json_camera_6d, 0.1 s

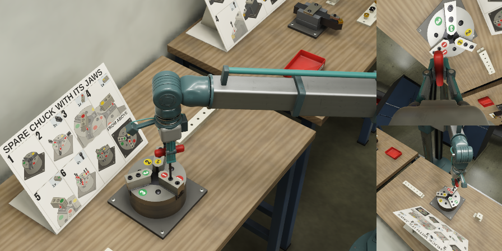R -49 76 1544, 1 70 72, -26 -69 67, 14. Base. Camera 1390, -1 -70 -72
{"arm": {"position": [-0.049, 0.076, 1.544], "rotation": [-0.965, 0.191, -0.177, -0.260, -0.692, 0.673], "gripper": 0.014}, "base": [0.000, 0.000, 0.000]}

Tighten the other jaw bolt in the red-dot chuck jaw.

{"arm": {"position": [-0.049, 0.077, 1.545], "rotation": [-0.965, 0.191, -0.177, -0.260, -0.692, 0.673], "gripper": 0.000}, "base": [0.000, 0.000, 0.000]}
